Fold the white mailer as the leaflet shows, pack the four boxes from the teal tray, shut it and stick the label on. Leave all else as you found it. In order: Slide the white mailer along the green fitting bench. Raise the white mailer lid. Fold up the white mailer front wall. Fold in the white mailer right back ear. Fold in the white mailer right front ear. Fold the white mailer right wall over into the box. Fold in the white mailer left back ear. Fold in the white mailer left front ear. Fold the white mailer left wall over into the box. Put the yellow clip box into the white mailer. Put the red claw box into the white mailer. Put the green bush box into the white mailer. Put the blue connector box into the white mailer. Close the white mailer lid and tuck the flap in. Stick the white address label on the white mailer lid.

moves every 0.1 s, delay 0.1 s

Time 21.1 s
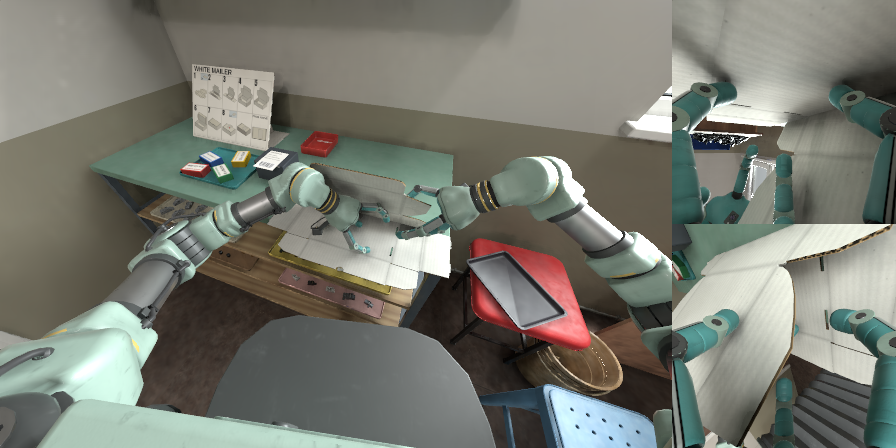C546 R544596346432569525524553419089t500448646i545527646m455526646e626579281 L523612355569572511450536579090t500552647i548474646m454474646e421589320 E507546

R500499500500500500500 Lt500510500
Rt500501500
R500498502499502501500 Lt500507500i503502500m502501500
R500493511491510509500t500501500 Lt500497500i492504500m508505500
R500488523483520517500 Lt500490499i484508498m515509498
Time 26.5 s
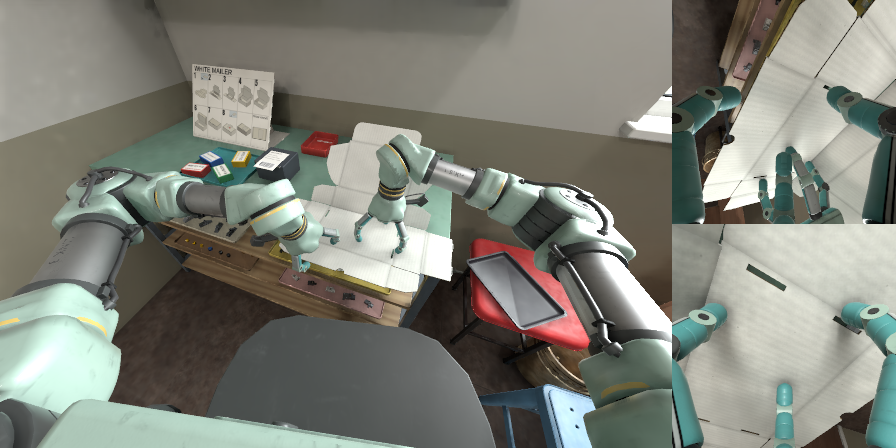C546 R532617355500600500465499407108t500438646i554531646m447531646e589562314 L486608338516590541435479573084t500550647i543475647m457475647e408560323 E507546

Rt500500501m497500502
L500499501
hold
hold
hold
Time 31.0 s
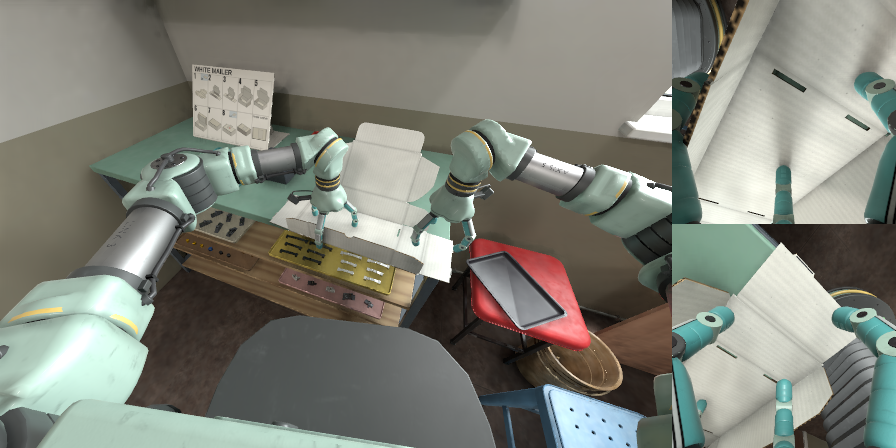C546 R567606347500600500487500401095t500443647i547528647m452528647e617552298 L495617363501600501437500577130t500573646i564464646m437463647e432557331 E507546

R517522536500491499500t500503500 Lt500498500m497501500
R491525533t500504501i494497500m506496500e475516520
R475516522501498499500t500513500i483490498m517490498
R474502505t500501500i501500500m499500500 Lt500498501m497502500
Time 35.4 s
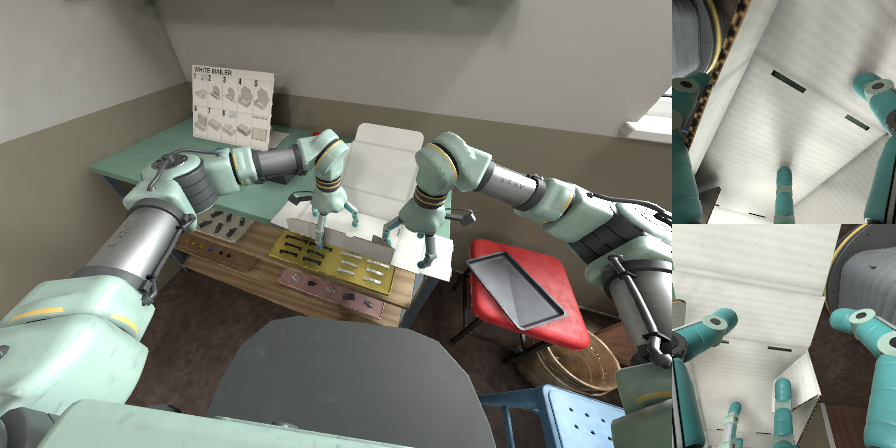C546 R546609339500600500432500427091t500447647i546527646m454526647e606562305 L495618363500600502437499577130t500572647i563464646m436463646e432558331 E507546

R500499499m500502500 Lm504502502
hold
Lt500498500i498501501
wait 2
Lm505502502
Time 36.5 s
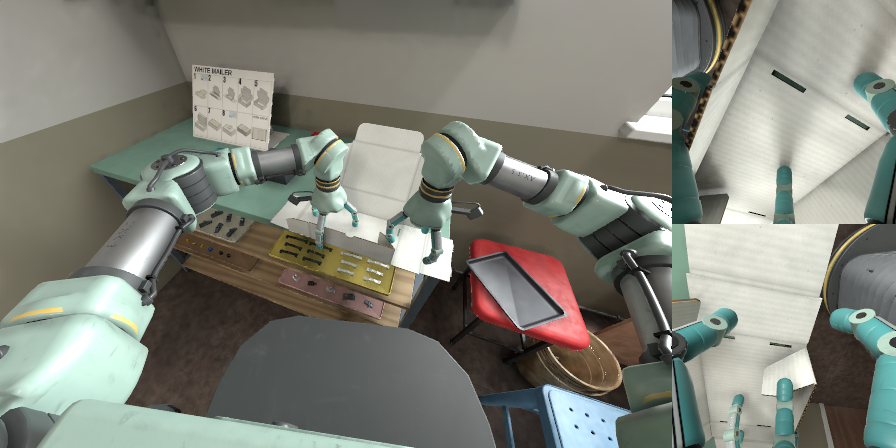C546 R550601337502600502436503423090t500447647i546527646m454527647e609556304 L496618363501600502436499577130t500573647i563464647m436463647e432558331 E507546

R541492466507467484500m500499500
R544500461507463481500 Lm506502501
R544507460505462480500
R542513462503464480500 Lt500498501
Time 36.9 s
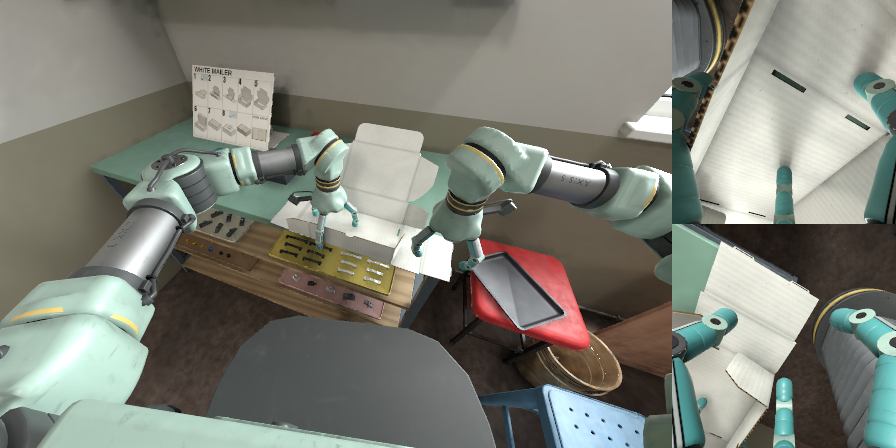C546 R564599327518597515472519406090t500447647i546527646m454527647e619547295 L495618364501600502436499577130t500573647i563464647m436464646e432558331 E507546

R531528471502474484500
R519539482501484490500
R508534492 Li498500500
hold
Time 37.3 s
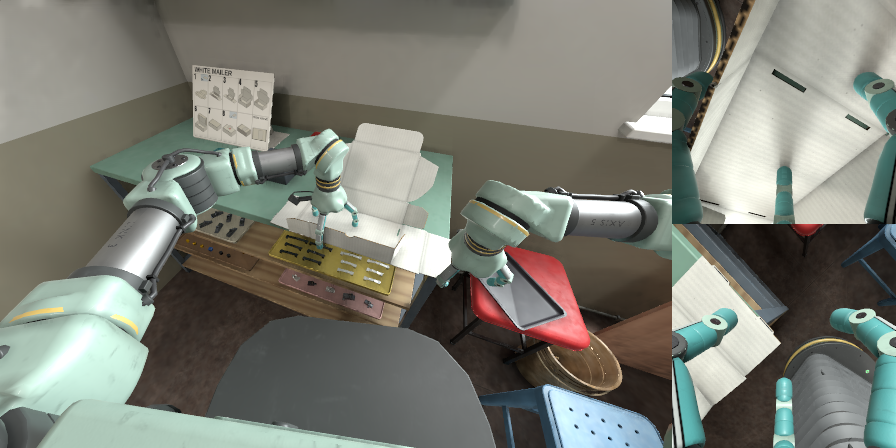C546 R573610320527594522498523403090t500447647i546527646m454527647e624549290 L495618364501600502436499577130t500573647i563464647m436464646e432558331 E507546

R500507499500499499500 Lm507502502
hold
Lt500499500
R499499500
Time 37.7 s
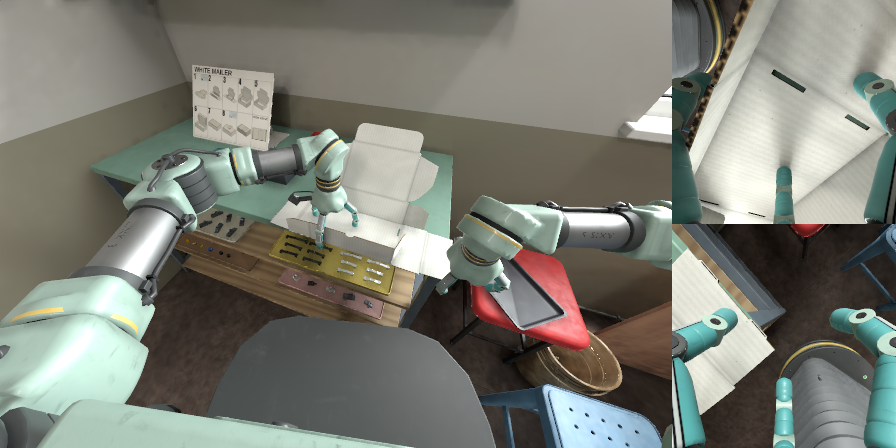C546 R573612319528594522499523403090t500447647i546527646m454527647e624550290 L495618364501600502436499577130t500573647i563464647m436463646e432558331 E507546

R500506502
R503520506
R507525515
R512520526
R514504526502505505500
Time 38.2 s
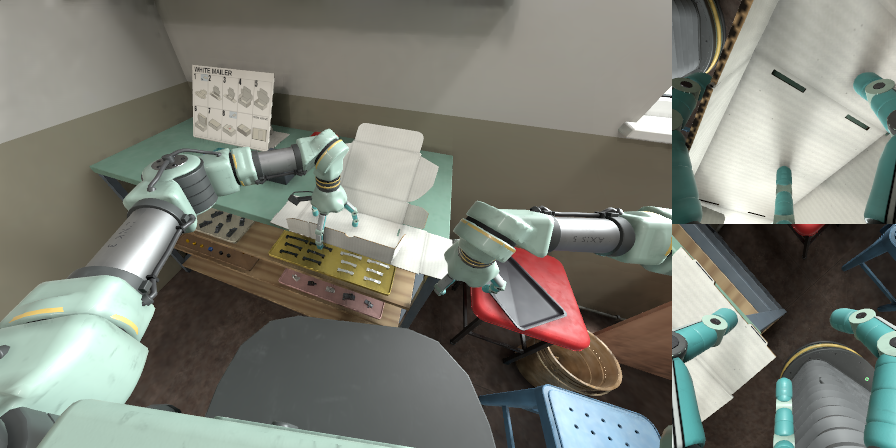C546 R574617322528594522499523403090t500447647i546527646m454527647e625554289 L495618364501600502436499577130t500573647i563464647m436463646e432558331 E507546

R513487515505515513500
R511477504507521522500 Lm507502503
R509475501509521529500
R505477503508516533500t500499500i501500500m499499500
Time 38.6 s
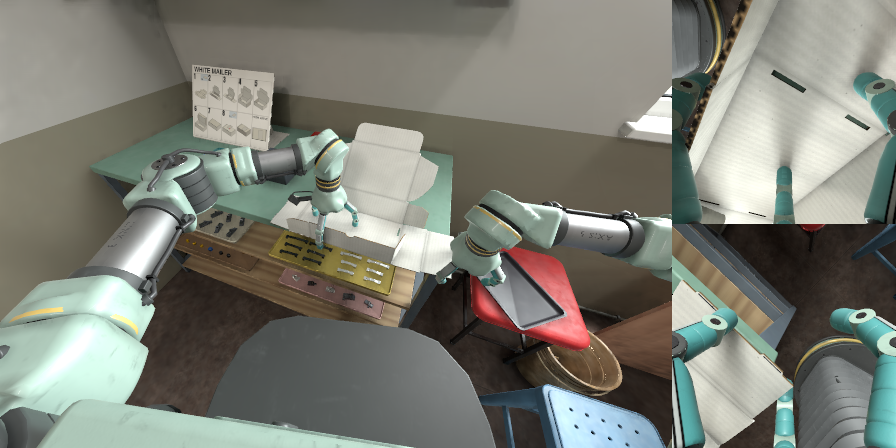C546 R578615327516596523480526405091t500447647i546527646m454529647e632556279 L495618364501600502436499577130t500573647i563463647m436464647e432558331 E507546

R501479507508511535500m499498500 Lm509501502
R496479510507506535500t500498500i502501500m498498500 Li500501501
R492478513507502536500m498497500 Lm511500502
R487477516506497532500t500493500i507504500m493500500
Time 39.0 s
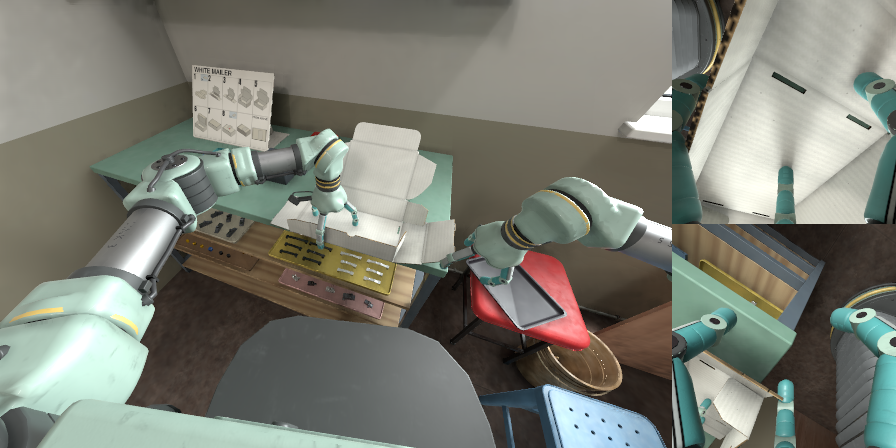C546 R577609329483594530460521411094t500445647i547527646m452530647e639561264 L495618364501600502436499577131t500573647i563462647m435465647e432558331 E507546

R482478522506491525500m492500500
R478479526506486518500t500493500i507504500m490500500 Li499503500m511500501
R475480529507483514500t500492500i507504500m488501499 Lm512499501
R478483525506485511500t500494500
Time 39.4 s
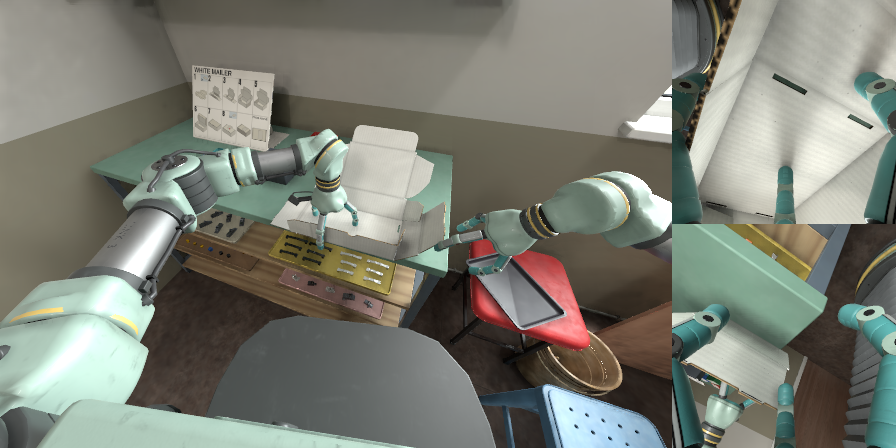C546 R571602336456584531465516408109t500438647i554531647m445533647e639564264 L495618364501600502436499577131t500573646i563463647m436464647e431558331 E507546

Rm491501499
Lt500498501i499502501
Rm496500500
Li498502501m509501502
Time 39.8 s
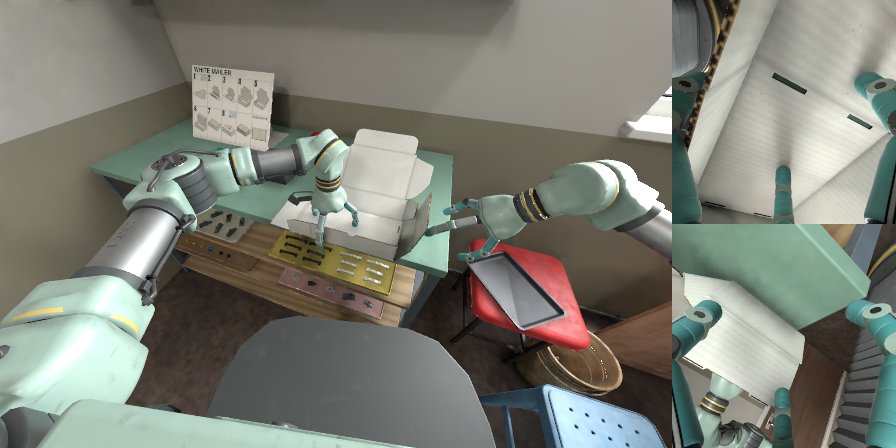C546 R567599341446579529474517405120t500433647i558533647m438533646e638565267 L495618364501600502436499577130t500573647i564464646m438463646e432558331 E507546

R498499500m499500500
hold
Rm500501500
R498499500m501501500 Lm508501502
R497499500500500500500 Lt500497500
Rm501500499 Li497501501m508502502
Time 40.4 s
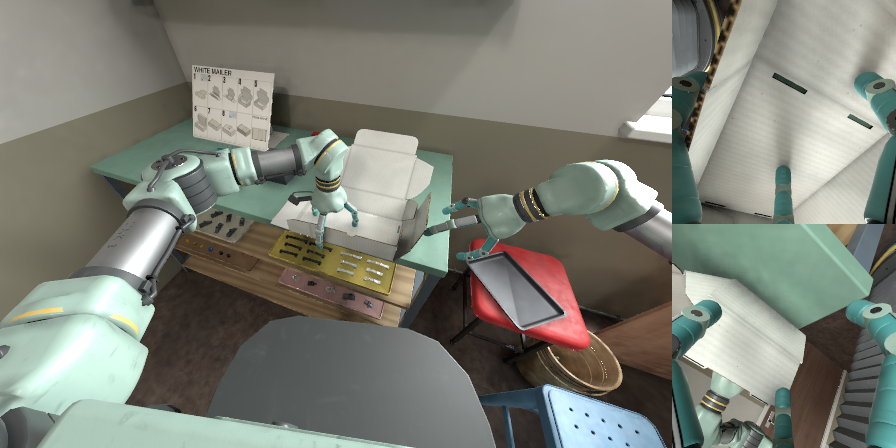C546 R566598341446579530473517405119t500433647i558533647m440534647e638565267 L495618364501600502436499577130t500573647i564464646m438463646e432558331 E507546

Rm501500499
Lt500497501
hold
R499500500 Lm507502502
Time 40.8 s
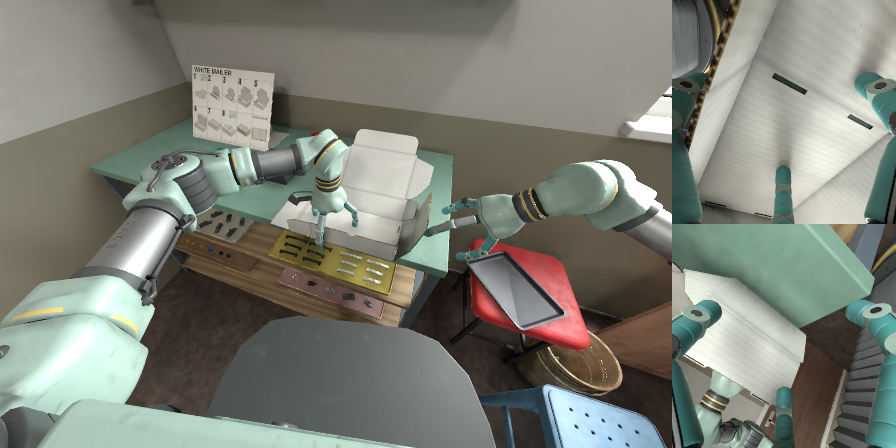C546 R566598341445578529474517405118t500433647i558533647m442534646e637565267 L495618364501600502436499577130t500573646i563464647m438463646e431558331 E507546

R500500502t500498500i502501500m498500500
R502502513498498500500 Lm507502503
R505504525496496500500t500497500i503502500m496501501 Li499501501
R508506535494495500500
R509507539494494500500t500497500i502502500m495502500
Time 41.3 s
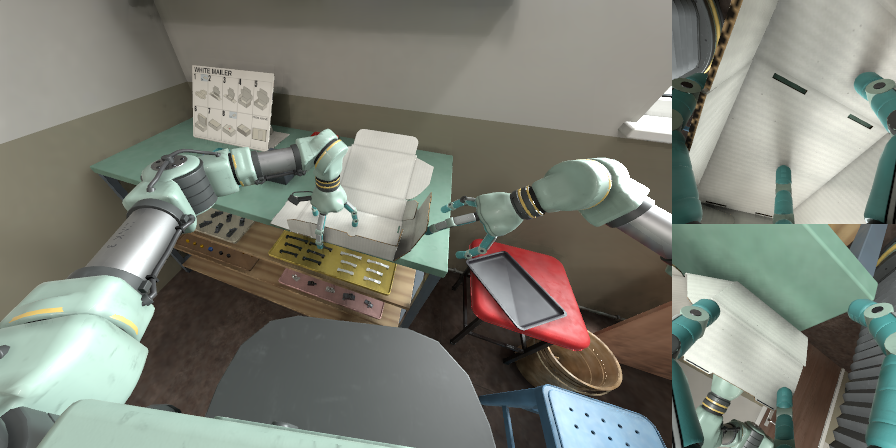C546 R567600346445579526476515404123t500431647i560535647m440535646e635565273 L495618364502600502436499577129t500573647i563463647m438463647e431558331 E507546

R509508540493494500500m495501500
R509507541494494500500t500497500i503501500m494501500 Lm506502501
R509508540494494500500i502501500
R510508541494494500500t500497500i503501500m495500499 Lt500496501
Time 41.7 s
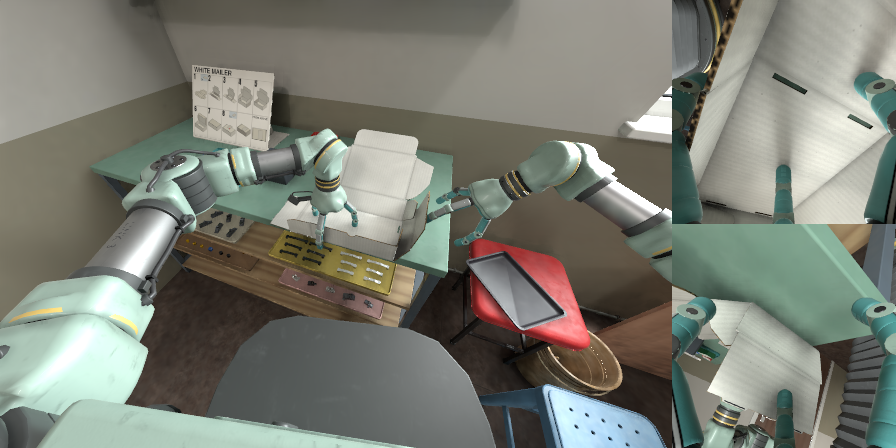C546 R571602358443580516483507402130t500427647i563536647m436538647e627564285 L495618364502600502436499577130t500573647i563463647m438463647e431558331 E507546

R509508541494494501500i502501500 Li499502501
R508507539494493501500
R503505531496489501500
R498501522498485501500m498498500 Li498502501m505502501
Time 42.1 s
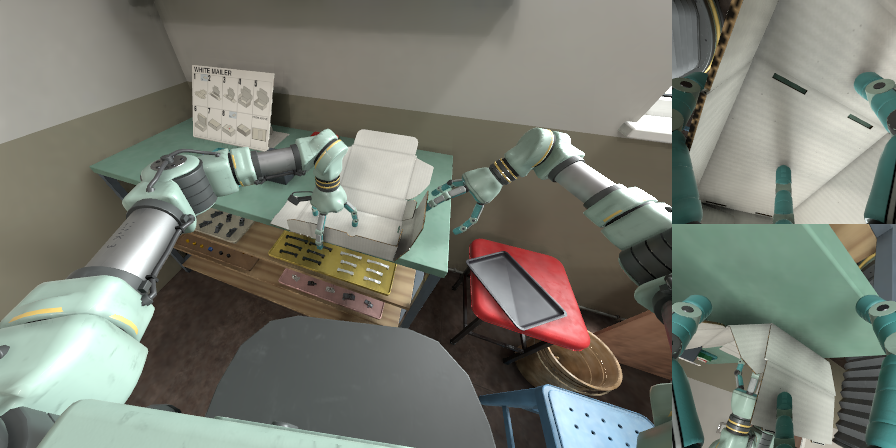C546 R574606371440580505492500400136t500425647i565537647m434539646e613561300 L495618364501600502436499577130t500573647i564463647m437463647e431558331 E507546

R493499515500482501500
R490496507503486506500m499497500
R487492497507493515500
R485489488510500523500m499498500 L498507498
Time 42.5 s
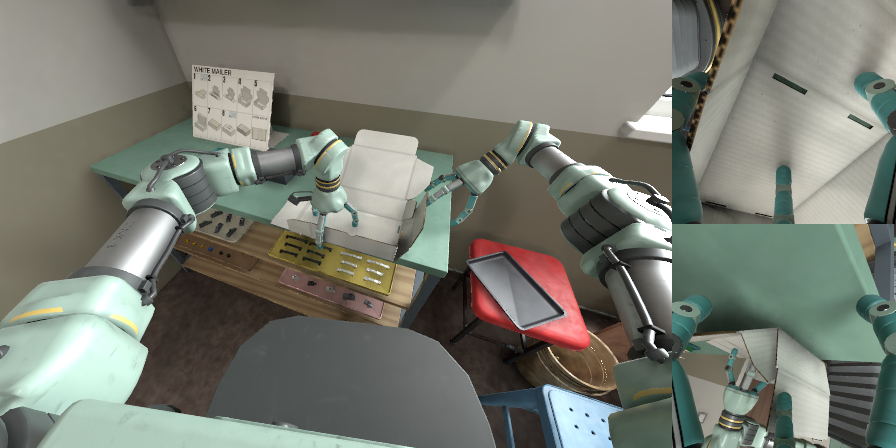C546 R572605376437578495509501400135t500425647i565537647m434538647e602558308 L496618363501600502436499577130t500573647i564463647m437463646e432558331 E507546

R481487480512504525500m499499500 L499507499498500501500
R477486475512504521500 L500507501i498502500m505503502
R474487472510501512500 L500507502
R472489470508499505500 L500507504498500501500i498502500
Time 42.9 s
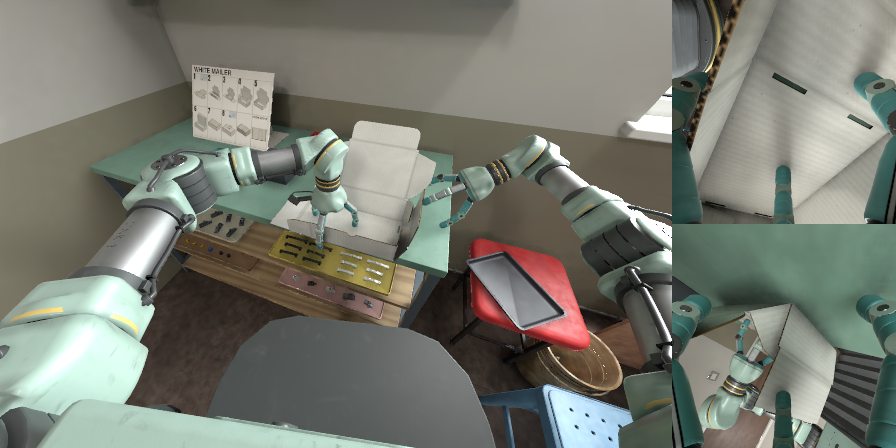C546 R566602370420560505505515401134t500425647i565537647m435536647e616569295 L495618364501600502436499577129t500573647i563464647m438463647e432558331 E507546

R472493468506498501500 L499507504m503504501
R474496465505499500500t500501500 L500507505m502504501
R477498463504500499500m499501500 L500507504498499501500m501505501
R482499468 L500507503i498500501m500505501
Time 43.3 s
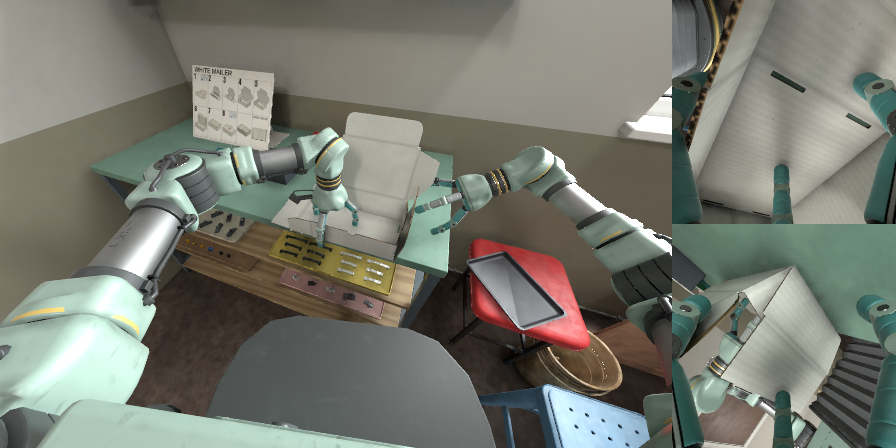C546 R558599360419557508506522403135t500424646i565537647m434536647e624574286 L496618366501600502436499577127t500572647i563465646m441462647e433558331 E507546

R489499479m500501499 Lm499506501
R494500490 Li498499501m498506501
Rt500503501 Lt500498501m498506501
Rt500505501m501500500 Li498499501m498505501
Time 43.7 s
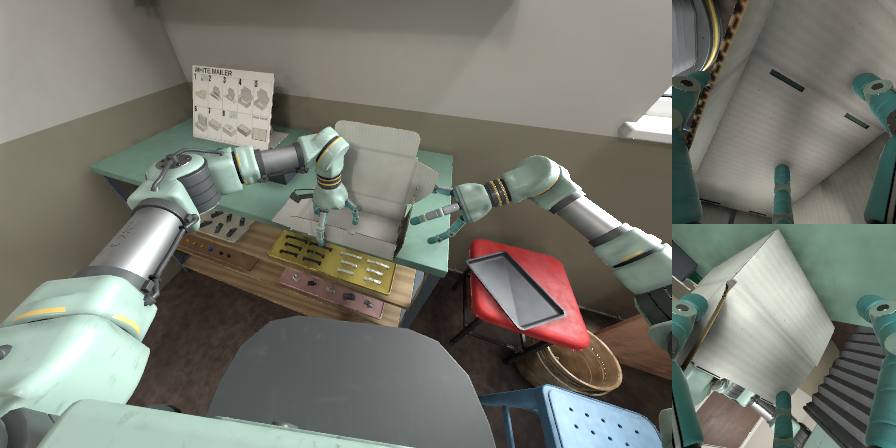C546 R555599354419558510505524403137t500422645i565537647m434537646e626575282 L496618366501600502436499577128t500572647i563465647m439463647e433558331 E507546

Rt500506502 Lt500499501m497505501
R497500499500500499500t500507502 Lm498505500
R494501499500505496500
R490502498500512492500t500508502 L499508500i497499500
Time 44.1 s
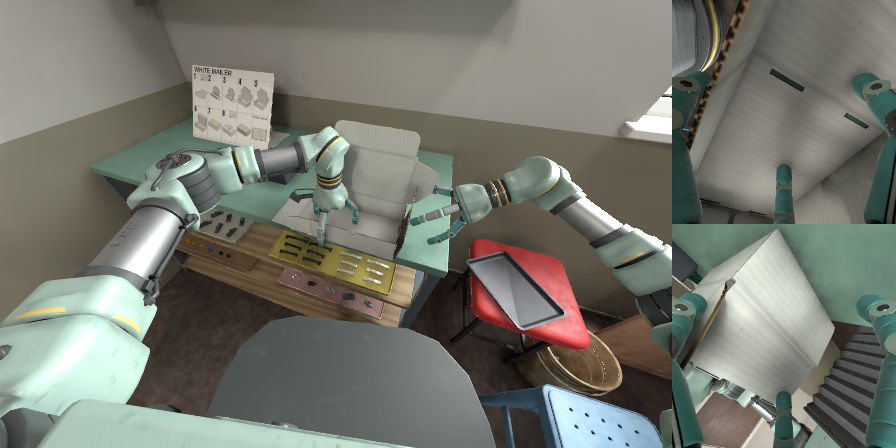C546 R554600353420558511503524403136t500422646i565537647m435538646e627575282 L496618366501600502436499576129t500572647i564464647m437465647e433558331 E507546

R486503498500517490500t500508502m500500501 Lt500499500m498503500
R485504498500520489500t500508502
R485505498501520489500t500509502m501499501 Lt500500499m498502500
R486507499501519487500
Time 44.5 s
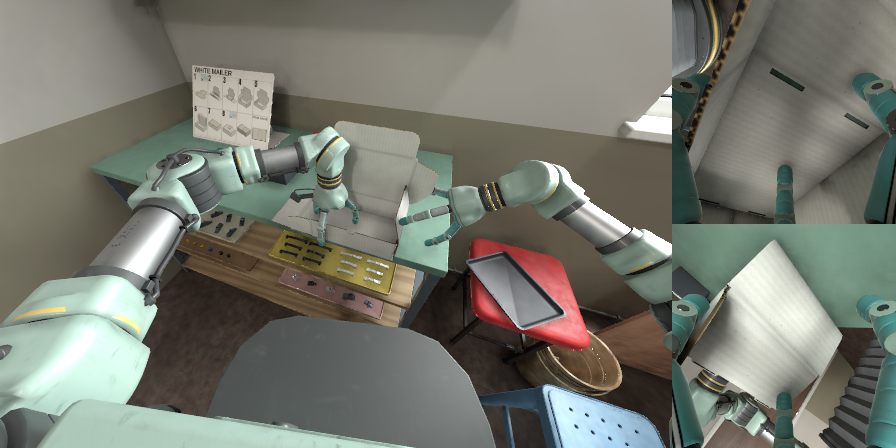C546 R551601354431567527486525404136t500424646i565537647m433539646e629573279 L496618367501600502436499577128t500572647i562463646m437465647e434558332 E507546

R487509500502516484500t500508502m503498501
R489511502503513480500 Lt500500501i499500501m498501500
R492512503504509476500m505497502
R495513503504506474500 Lt500500501i499501501
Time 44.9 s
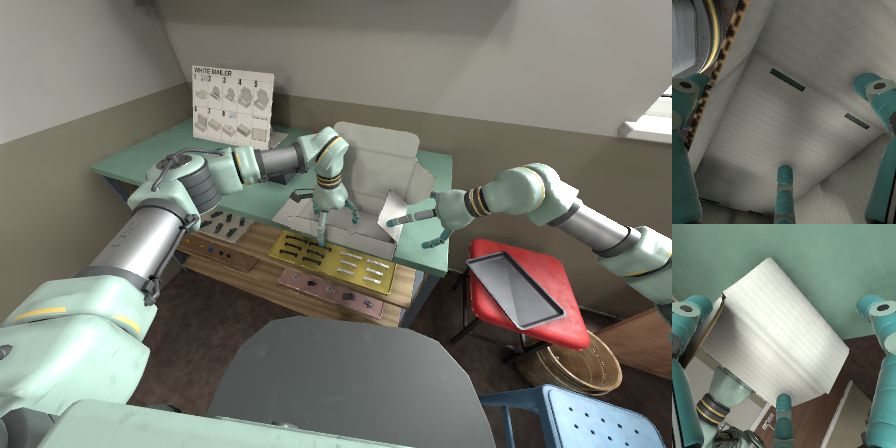C546 R549603354449576540476532408136t500426647i565537647m431539645e628570282 L496618367501600502436499576130t500572647i563463646m437465647e433558332 E507546

R498510503503503479500m507497502 Lm499500500
R499507502500502487500m508497502
R502505502494507494500t500502501m509497502 Lt500501500
R503505501487512498500t500500501m509497502 Li497501501m499499499
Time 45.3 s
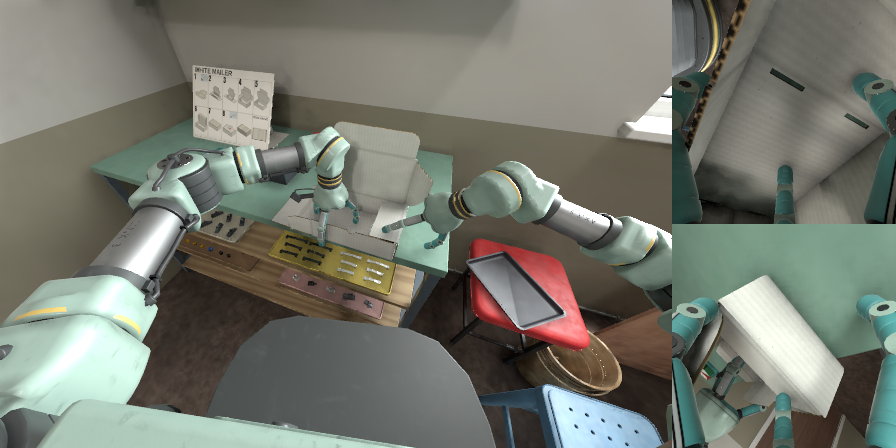C546 R549606354464583543477537410132t500431648i565537647m433538646e625567287 L496618367501600502436499576130t500572647i564463646m437465647e434558332 E507546

R503505499482516499500t500498500
R501505497479516500500t500497499m507497502 Lm499499500
R497504494478513499500t500497499 Li497501501
R493503490478508499500t500497499 Lm499498500
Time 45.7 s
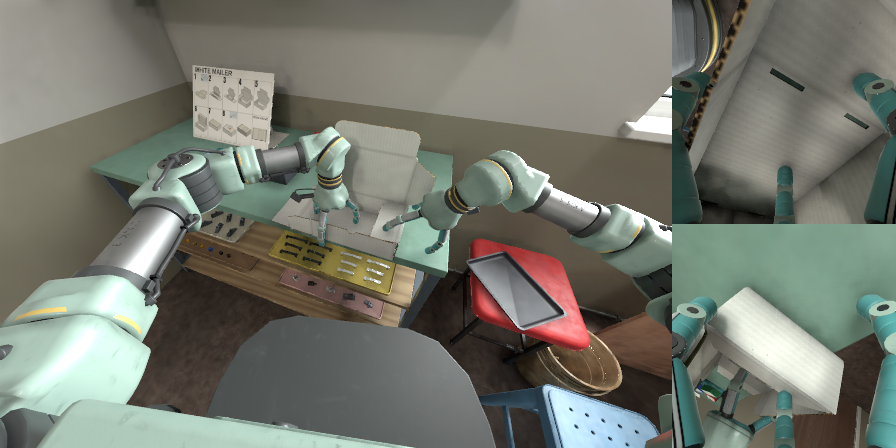C546 R550608353469590530462517409131t500428648i565537647m437537647e622565292 L496618367501600502436499576129t500572647i563463647m436465646e434558332 E507546

R489502488480500498500 Lt500502500
R488502487482494497500t500498499m503499501 L499504499i497501501
R490501490487493497500m502502501 L499487499
Rm501503501 L499466499m500498500
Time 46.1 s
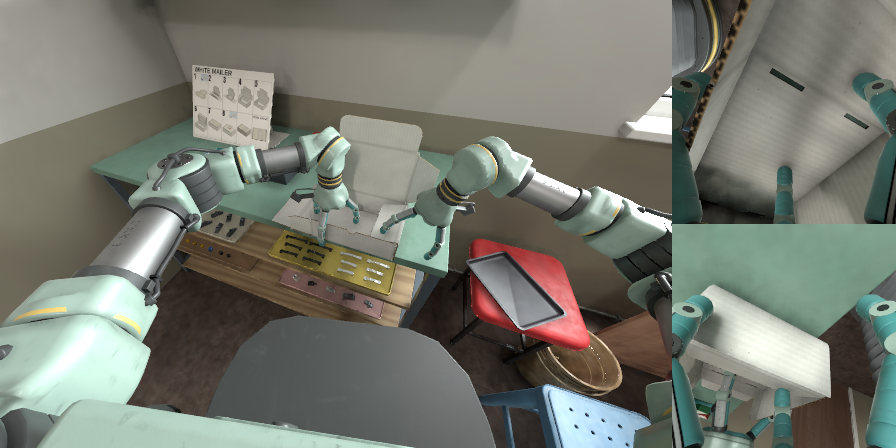C546 R547608349470595510464499407131t500425647i565537647m438534647e617562297 L496617366500600502435499576130t500573647i563464647m436464646e434557331 E507546

Rm501504501 L499446499m501499500
Rm501503500 L500438497t500496500i497502500m504502501
Rm501503500 L501452497500498496500t500487500i492505499m511507500
L503472498500497491500i492505499
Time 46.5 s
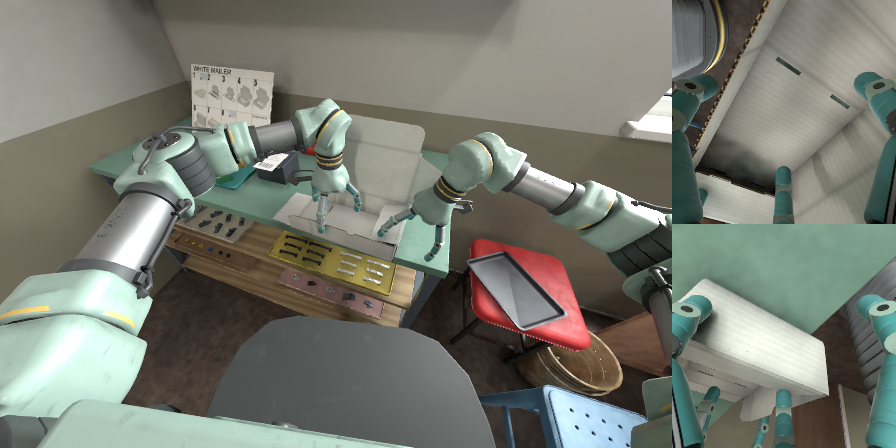C546 R546608347471595507465496406133t500425646i565537647m436537647e616561297 L497601366501600501435500576122t500569647i558466647m440465647e434546331 E507546

Rm501502500 L506489499499496487500t500491500i492505499m510506500
L509497500499496485500t500495500i490506500m510506500
Rm502502500 L513499500500496484500t500496500i490506500m511506500
L516498500500495484500t500502500i496503500m504503500
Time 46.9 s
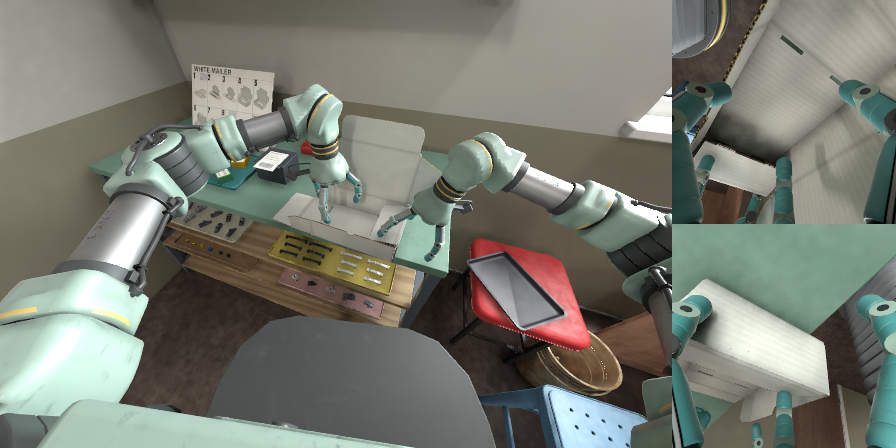C546 R546608347471595507465496406134t500425646i565537647m436538647e616561297 L500598366517599501433511573096t500559647i547473647m453473647e430550330 E507546

L519498500500495484500t500500499i496503500m504503500
Rm501501500 L521498500499495485500t500498500i496503500m504503500
L523499500499496485500t500494500
L525499501499496484500t500493500i496502500m505502500
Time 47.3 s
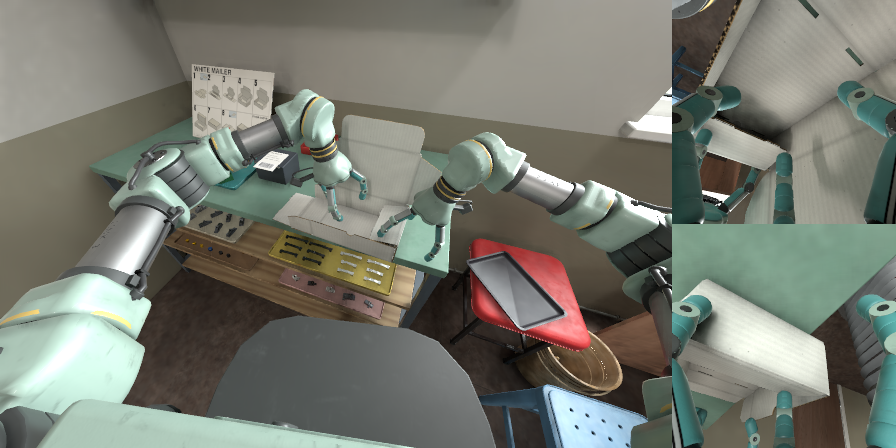C546 R546608347471595507465497406134t500425646i565537647m435538647e616561297 L507598366533594501432523569087t500558647i542476647m458476647e429557330 E507546

Rm501501500 L526499501499496484500t500494500i496502500m505502500
L528499501499496484500t500495500i496502500m504502500
L529499501499496484500t500495500i496502500m504503500
L531499501498496484500t500495500i496502500m504503500
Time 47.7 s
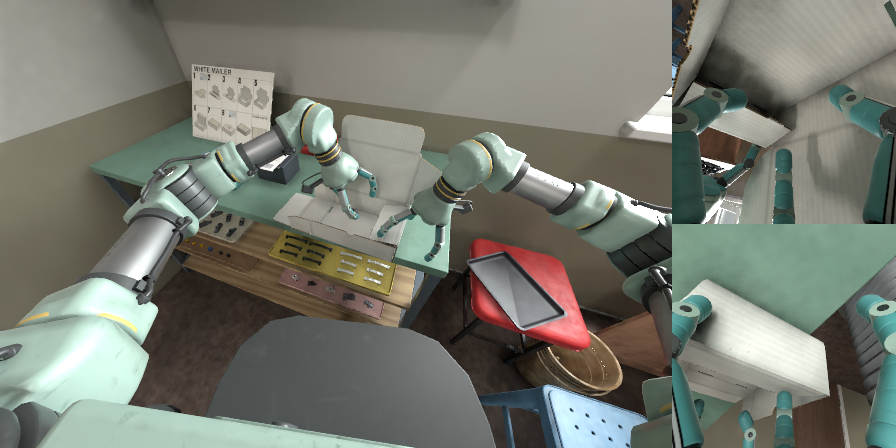C546 R546608347471595507465497406134t500425646i565537647m435538647e616561297 L517598367549587502434536566076t500551647i538478647m462478647e430565329 E507546

Rm501500500 L532499501498496484500t500495500i496502500m504502500e517529498
L533498501498496484500t500495500i496502500m504502500
L535499501498496484500t500495500i496503500m504502500
L534498501498496485500t500495500i496503500m504502500
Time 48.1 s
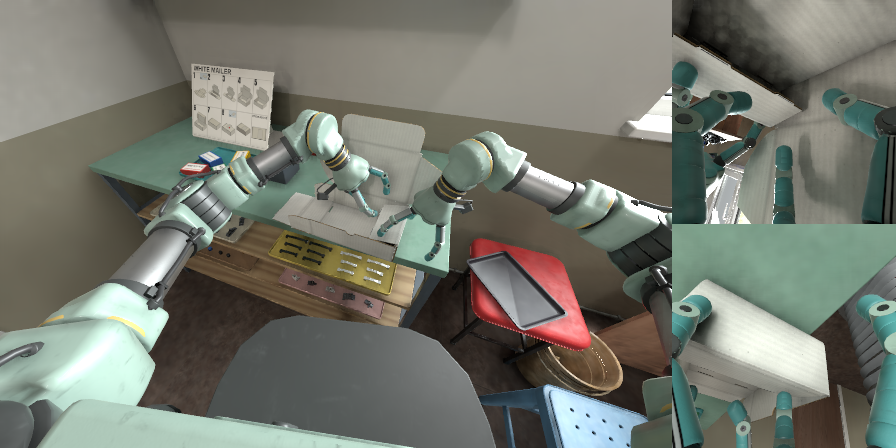C546 R546608347471595507465497406134t500425646i565537647m435538646e616561297 L528597368563577503438548562065t500545647i534480647m466481647e435573328 E507546

L525499500498497489500t500495500i496503500m504502500
Lt500495500i495502500m504503500
Lt500495500i495502500m504503500
Rm502500501 Lt500495500i495502500m504503500
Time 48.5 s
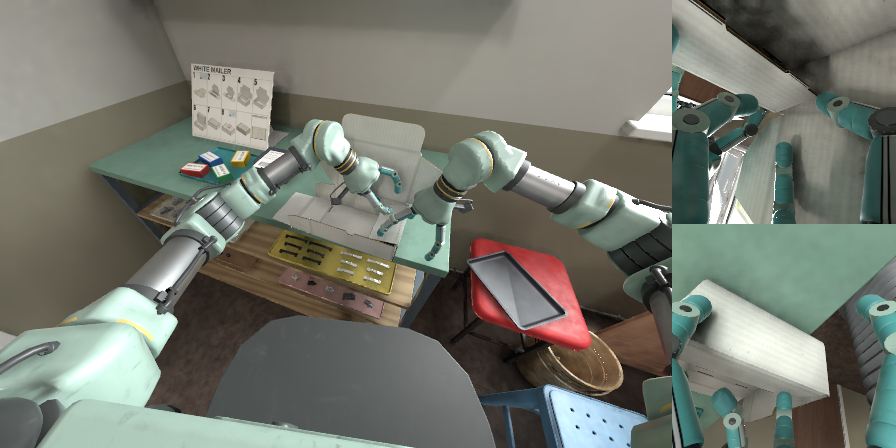C546 R546607347471595507465497406135t500425646i565537647m435538646e616561297 L535597368570571503442555560054t500539647i529483647m471484647e439577328 E507546

Lt500495500i496503500m504502500
Lt500495500i496503500m505502500
Rm502499501 Lt500495500i496503500m504502500
Lt500495500i495502500m504502500
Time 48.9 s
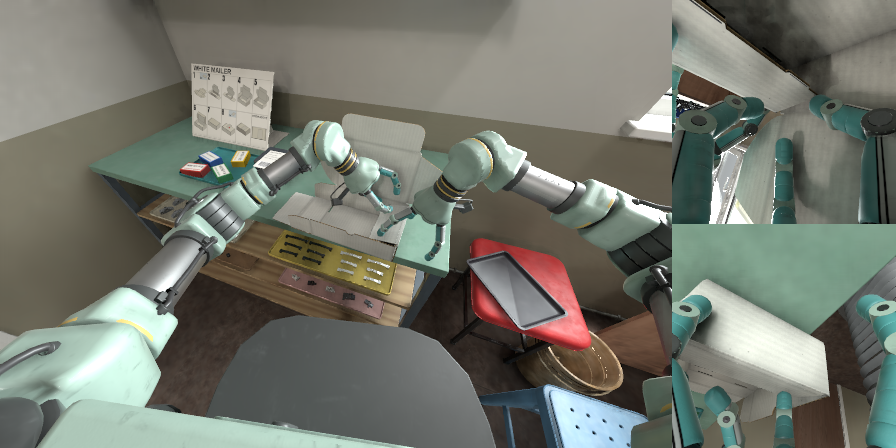C546 R546607347471595507465497406134t500425646i565537647m435538647e616561297 L535597368570571503442555560042t500532647i524486647m476486647e439577328 E507546

L498498498t500495500i495502500m504503500
Lt500495500i495502500m504503500
Lt500495500i496503500m504503500
Rm503499500 Lt500495500i496503500m505502500
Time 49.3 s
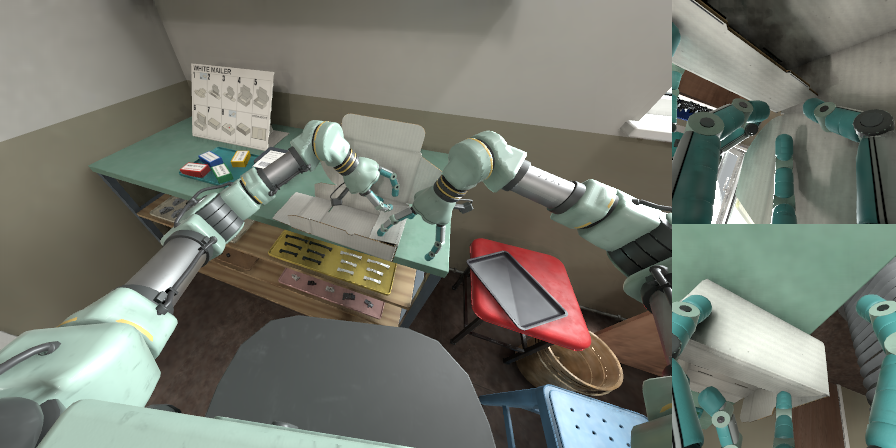C546 R546607347471595507465497406134t500425646i565537647m435538647e616561297 L534596368570571503442555560031t500526647i519489647m480489647e439577328 E507546

Lt500495500i496503500m505502500
Lt500495500i495503500m505502500
Lt500495500i495503500m505503500
Rm503499501 Lt500495500i495503500m505503500
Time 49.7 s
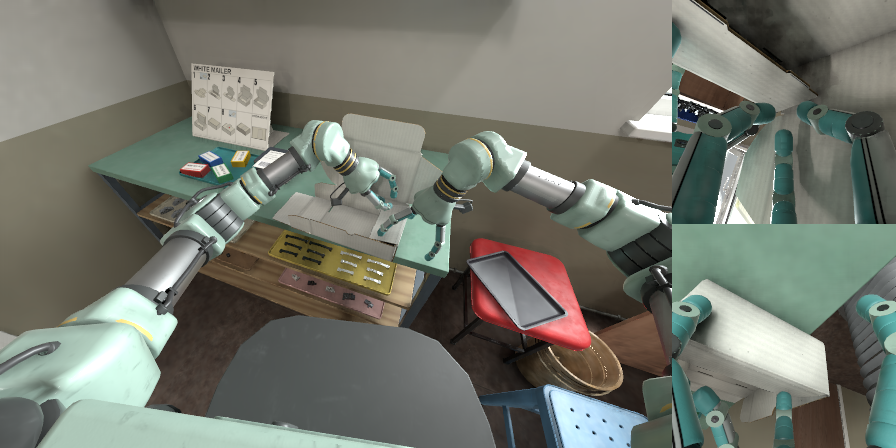C546 R546608347471595507465497406134t500425646i565537647m435537646e616561297 L534596368570571503442555560019t500520647i514492647m486491647e439577328 E507546

Lt500495500i495503500m505503500
Lt500495500i495503500m505503500
Rm503499502 Lt500495500i495503500m505503500
Lt500495500i495503500m505503500
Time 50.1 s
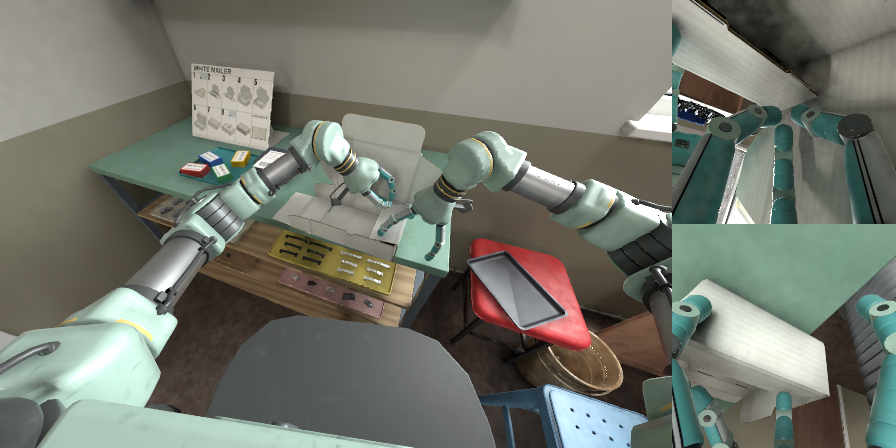C546 R546608347471595507465497406134t500425646i565537647m435538646e616561297 L534596368570571503442555560007t500514647i508495647m491495647e439577328 E507546

Rt500500501 Lt500495500i495503500m505503500
Lt500495500i496502499
L503503498501502500500t500495500m504502499
L508511498501504500500t500494500
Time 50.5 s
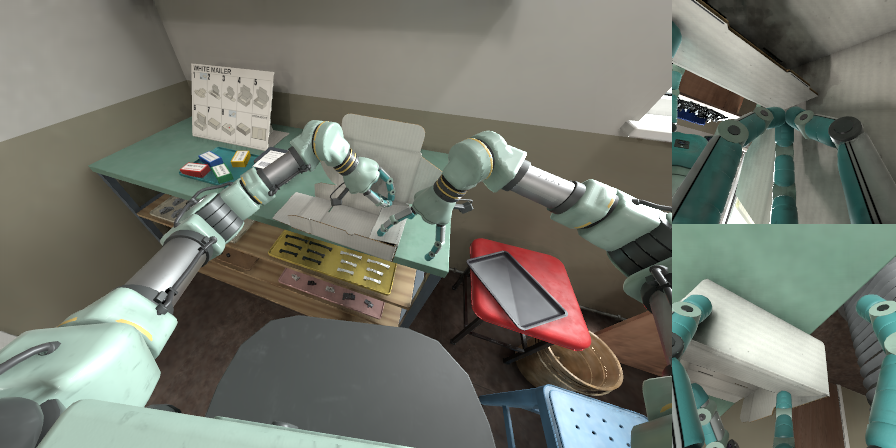C546 R546607347471595507465497406134t500425647i565537647m435537647e616561297 L535597368570571503442555560000t500509647i506497648m493496648e439577328 E507546

L509516498500504500500t500495497i491504495m509505495
L506518498t500484490i478512484m522513484
L502516499t500476483i469518473m531518473
Rt500500499 L499515499t500468475i461522457m540522457
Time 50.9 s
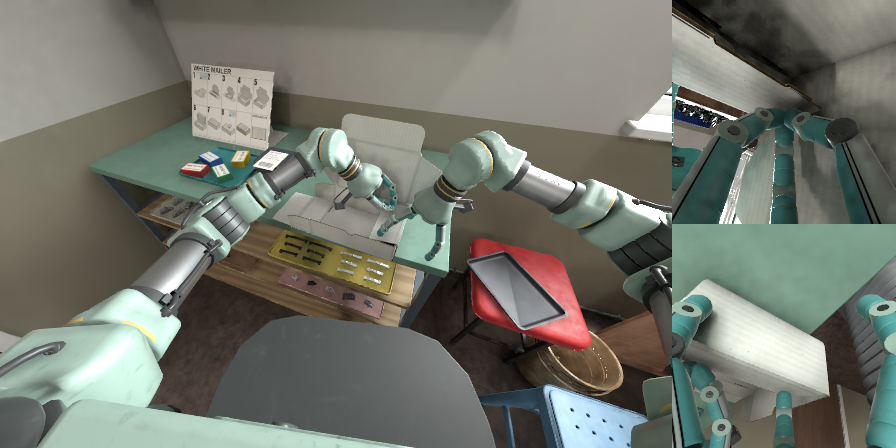C546 R546608347471595507465497406134t500425647i565537647m436537647e616561297 L537602368571571501444555562000t500506646i505497647m495497647e441580327 E507546

R498499497499500500500 L499515499m539522457
R497499495497502501500m499500499 L500516499
R496499493495503502500m498501499 L501517498i462523458
R496499493493503503500 L502517498
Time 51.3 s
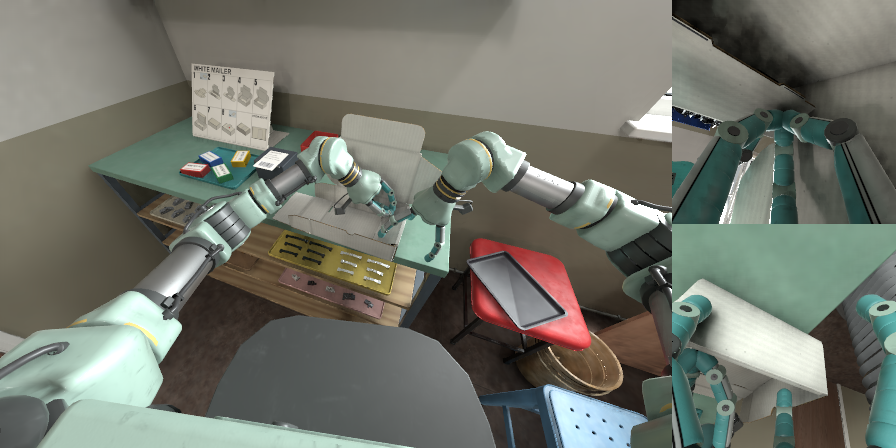C546 R546608346470595505464494407133t500425646i565537647m437537647e616561297 L537607368571571500444555562000t500505645i504497647m495497647e441582326 E507546

R496501493493502503500 L503516497
R497504495493501502500 L504515497
R498504496495500501500 L505514496
L507513495
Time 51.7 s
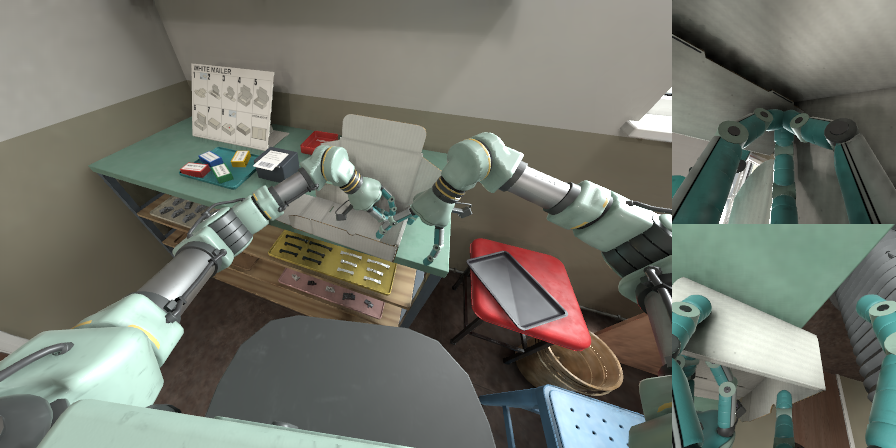C546 R545609344468595499463486408134t500425646i565537647m436537647e615562298 L538612368571571501444555562000t500505645i504497647m495497647e442585325 E507546

R499501499 L509510494
R498500500499500500500t500500501 L510506494
R497499500 L511502494
L511500494
